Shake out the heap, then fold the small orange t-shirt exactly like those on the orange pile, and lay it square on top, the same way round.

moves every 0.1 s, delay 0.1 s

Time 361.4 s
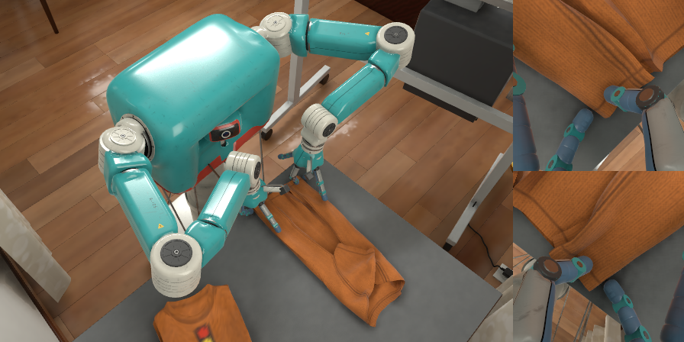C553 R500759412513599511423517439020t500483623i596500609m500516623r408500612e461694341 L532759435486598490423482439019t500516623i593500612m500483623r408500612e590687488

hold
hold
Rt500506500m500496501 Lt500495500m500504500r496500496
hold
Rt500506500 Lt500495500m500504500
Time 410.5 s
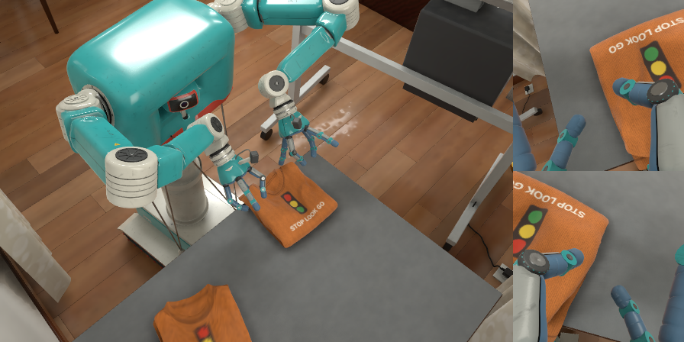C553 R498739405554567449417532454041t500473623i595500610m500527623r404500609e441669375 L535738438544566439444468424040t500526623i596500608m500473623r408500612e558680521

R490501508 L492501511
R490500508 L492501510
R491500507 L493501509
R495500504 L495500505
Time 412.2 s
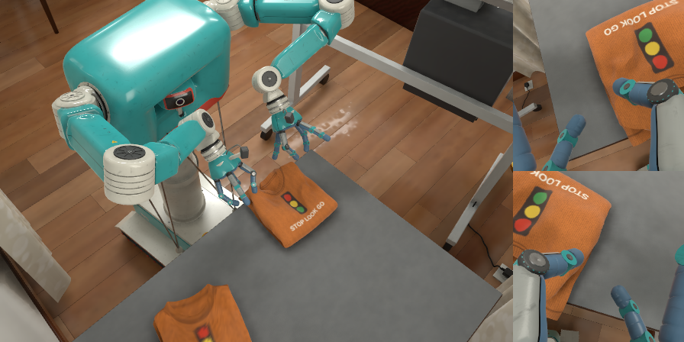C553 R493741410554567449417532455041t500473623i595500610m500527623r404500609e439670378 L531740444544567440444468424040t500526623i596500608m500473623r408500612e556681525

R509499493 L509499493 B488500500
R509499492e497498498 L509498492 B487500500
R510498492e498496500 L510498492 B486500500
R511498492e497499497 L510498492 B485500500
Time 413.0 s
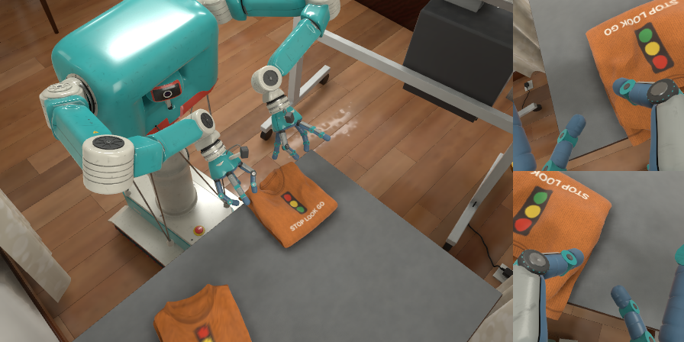C553 R493741410554567449417532455041t500473623i595500610m500527623r404500609e428670384 L531740444544567440444468424040t500526623i596500608m500473623r408500612e547681532

R513499490 L512498490 B483500500
R512499490 L512498490 B483500500
R511498491 L511497491 B483500500
R512498490 L512498490 B483500500
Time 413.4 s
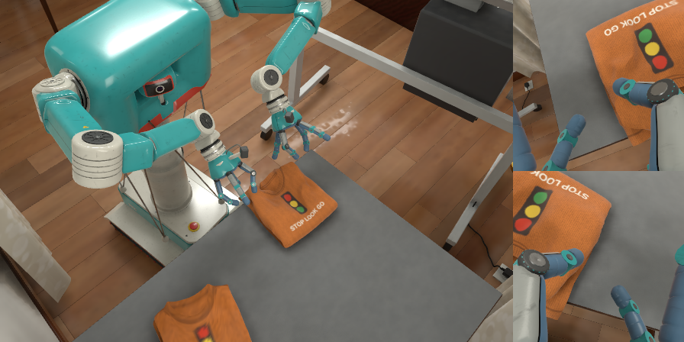C553 R493740410554567448417532455041t500473623i595500610m500527623r404500609e422671388 L531740444544567440444468424040t500526623i596500608m500473623r408500612e541681536

R512499491 L512499490 B484500500
R511499491 L511499491 B485500500
R511499491e501499501 L511499492 B485500500
R511498492 L511498492 B485500500
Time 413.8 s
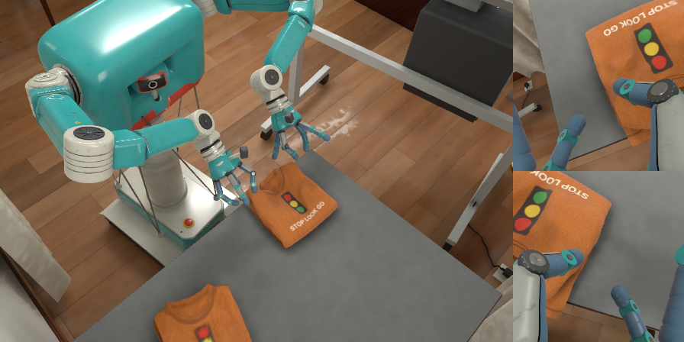C553 R493741410554567449417532455041t500473623i595500610m500527623r404500609e417673392 L531740444544567440444468424040t500526623i596500608m500473623r408500612e536682539

R510497494 L509497492 B486500500
R509499493 L509498492e498499494 B487500500
R509499492 L509499493e498497495 B488500500
R508498493 L508498494e499499497 B489500500
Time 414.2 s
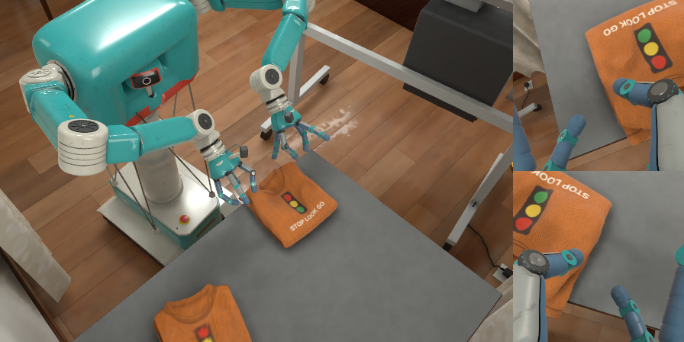C553 R492741410554567449417532454041t500473623i595500610m500527623r404500609e413673396 L530740444544567440444468424040t500526623i596500608m500473623r408500612e530682541

R506498495 L506498495 B490500500
R506499496 L506499496 B491500500
R505498496 L505498496 B493500500
R504498497 L504498497 B494500500
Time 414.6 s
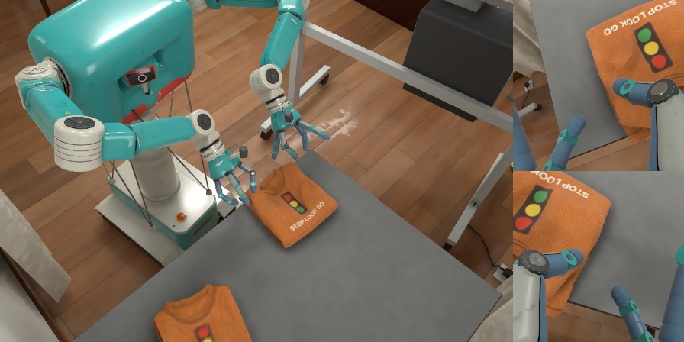C553 R492741410554567449417532455041t500473623i595500610m500527623r404500609e410673399 L530740445544567440444468424040t500526623i596500608m500473623r408500612e527682543

R503499498 L503499497 B495500500
R502499499 L501499499
L500499500 B499500500
L501499500
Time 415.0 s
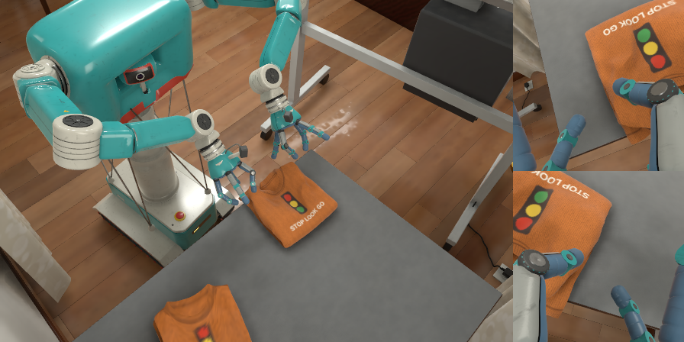C553 R492741410554567449417532454041t500473623i595500610m500527623r404500609e409674401 L530740444544567440444468424040t500526623i596500608m500473623r408500612e525682543

hold
hold
hold
R497499503502499499500t500497500m500503500 L497499503499499502500t500503500m500497500
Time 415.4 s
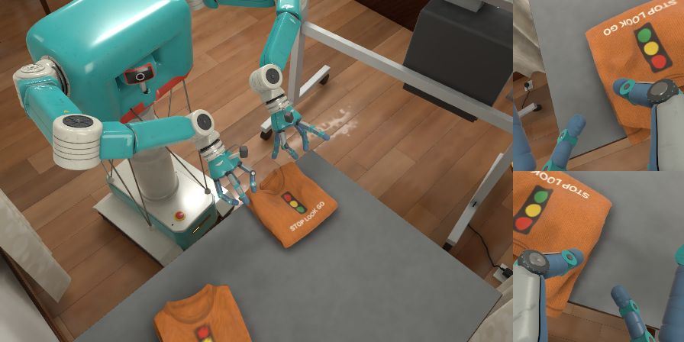C553 R492741410554567449417532454041t500473623i595500610m500527623r404500609e409674401 L530740444544567440444468424040t500526623i596500608m500473623r408500612e525683544

R495498507503499498500t500489500m500511500 L494498505498499504500t500512500m500489500
R494498508504499497500t500488500m500512500 L492498506497499505500t500513500m500488500
R494499508504498497500 L492499507496498505500t500509500
R493500508505498497500 L493500507496498506500
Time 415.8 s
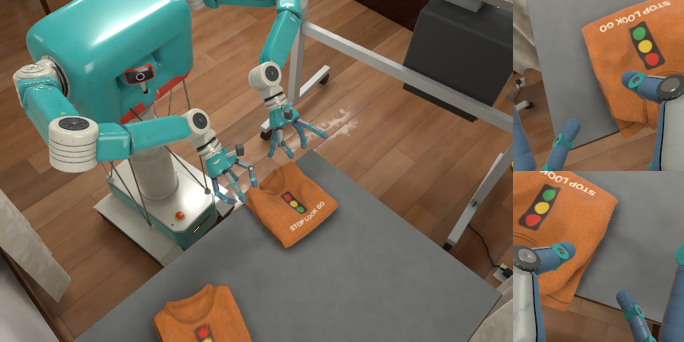C553 R491741413557567453419537455061t500462623i595500610m500536624r404500609e407674399 L528740446541567438447462424061t500538623i596500608m500463624r408500612e525683546

R494500508505498497500 L493500506496498506500
R494500509505498497500 L492500506496498506500
R494500509505498497500 L492500506496498507500
R494500508505498497500 L492501506496498507500
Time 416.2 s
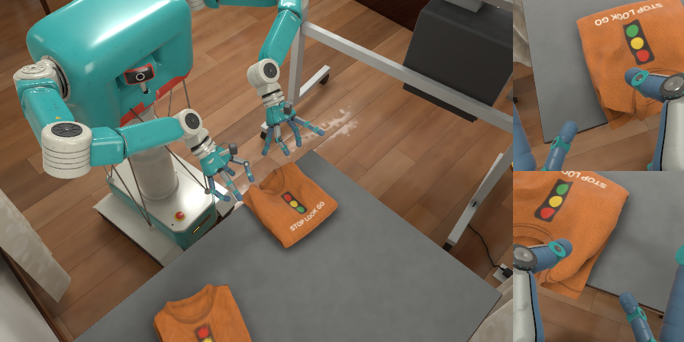C553 R489741416561568460422544455066t500460623i595500609m500539624r404500609e404675397 L525740449537567435454453425065t500540623i596500608m500461624r408500612e527685549

R495501508506497497500 L493501505496498507500
R496501508506497496500 L494501504496498507500
R496501507506498496500 L494502504496498507500
R497502507506498496500 L494502503496498507500
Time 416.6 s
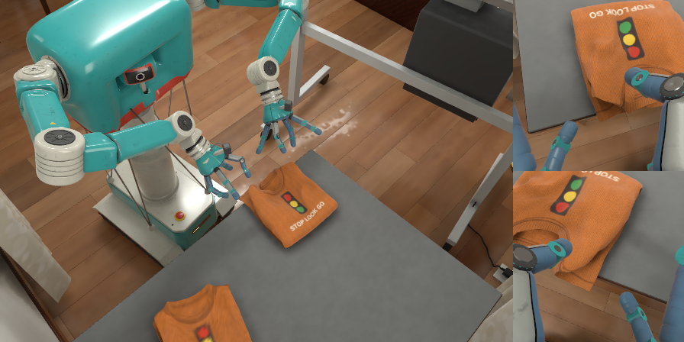C553 R487742420566568468426551456066t500460623i595500609m500539624r404500609e400678394 L522742451532567433462444426065t500540623i596500608m500461624r408500612e528688553

R498502507506497496500 L495502502495497508500
R498504506506497497500e493506495 L496504501495497508500
R498505506506498497500e495507496 L496505501496498507500e501507504
R499506506506498496500e495510497 L496506501496498507500e500507502
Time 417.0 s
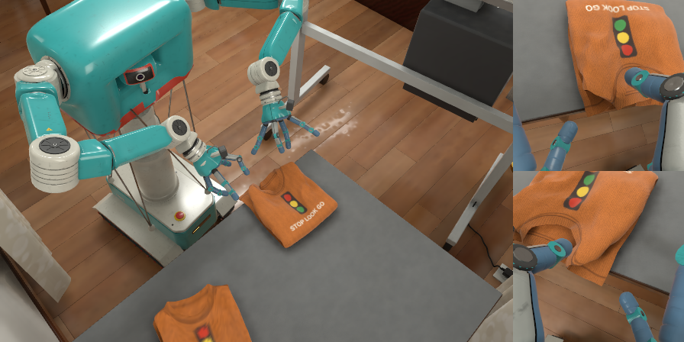C553 R486744423571567477431559459066t500460623i595500609m500539624r404500609e397681392 L520744451527566429472435429065t500540623i596500608m500461624r408500612e529692555

R499506506506498496500 L496506500495497507500
R499509506505498496500 L496508500496498507500
R500509505505497496500 L496508500496498507500
R500509504506497497500 L496508499496498507500
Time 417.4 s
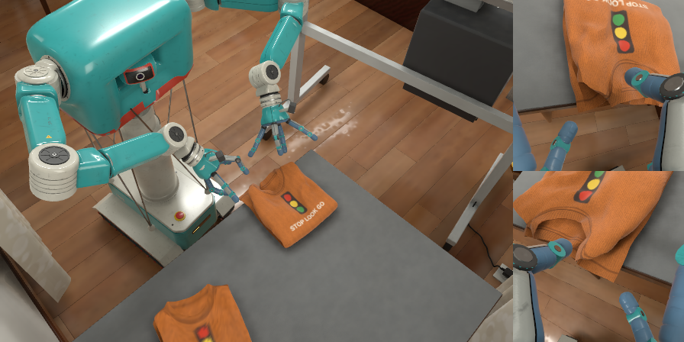C553 R486748425575564484436566462066t500460623i595500609m500539624r404500609e395685390 L518747451522564426482429432065t500540623i596500608m500461624r408500612e529696557

R501508504506498497500 L496509500496498507500
R501508504505498497500 L497508500496498506500
R501509504504498497500 L497508499496498505500
R502509502503499497500 L498509498497498505500
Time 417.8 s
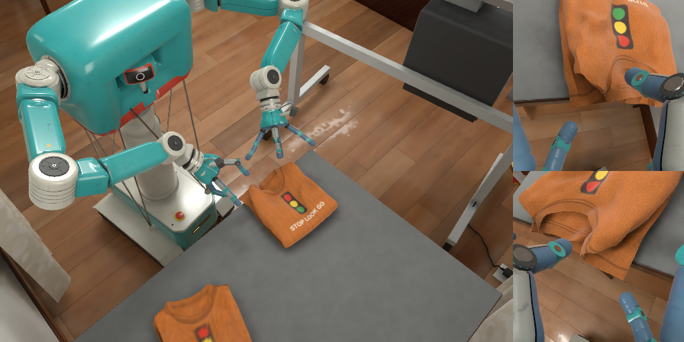C553 R487752427578562492440572465066t500460623i595500609m500539624r404500609e393692389 L517751451518562423491423436065t500540623i596500608m500461624r408500612e529702559

R503508501502499498500 L499509497498499504500
R504508500 L500509496
R504508499 L502509495
L501505497
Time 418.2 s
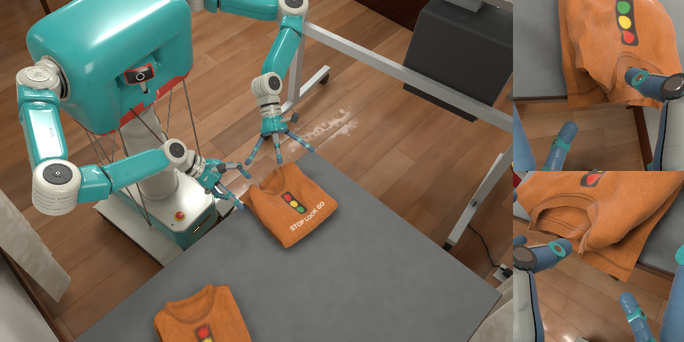C553 R489757427580560495442574466066t500460623i595500609m500539624r404500609e393697388 L517756449517561422496422438065t500540623i596500608m500461624r408500612e528707558

R500500500
L499499501
hold
L500499500
R500501501e503498501 L500500499
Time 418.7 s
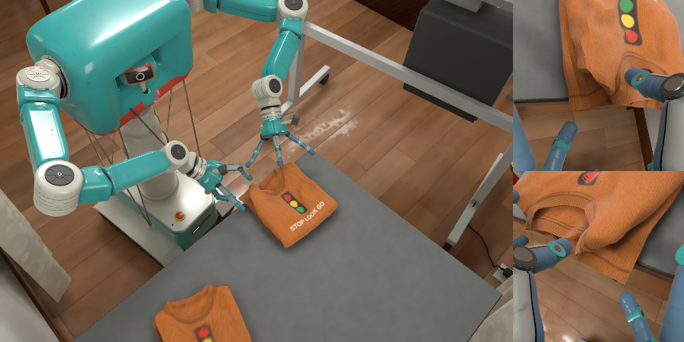C553 R489758427580560495442574466066t500460623i595500609m500539624r404500609e393698388 L517757448517561422496422438065t500540623i596500608m500461624r408500612e528709557

R501503501e504500502 L500501498e500499497
R502504501 L500501497e500498497
R502504501 L500500497
R502503501 L500501497
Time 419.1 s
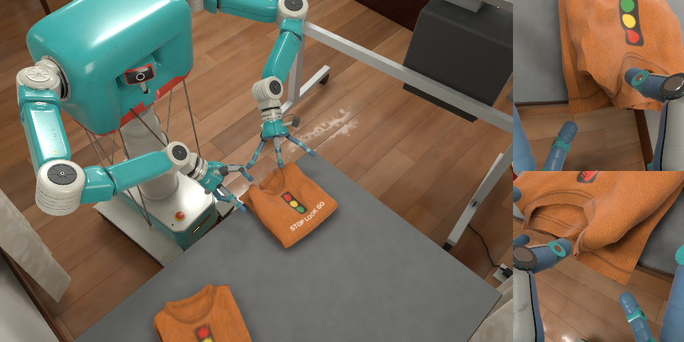C553 R490759427580560495442574466066t500460623i595500609m500539624r404500609e394698389 L517758447517561422495422438065t500540623i596500608m500461624r408500612e528708556

R503501500 L501500497
R504500500 L501499496
R505499500 L500498495
R506498500 L501497494
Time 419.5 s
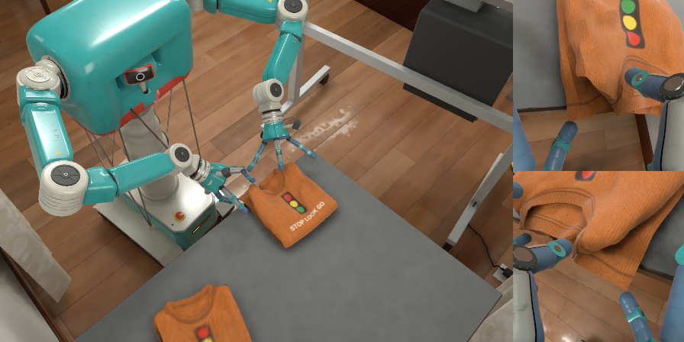C553 R491761427580560495442574466066t500460623i595500609m500539624r404500609e395700389 L518759446517561422496422438065t500540623i596500608m500461624r408500612e528709555

R507498499 L502497494
R507498499 L501498496
R507498499 L501498497
R506498499 L500496498
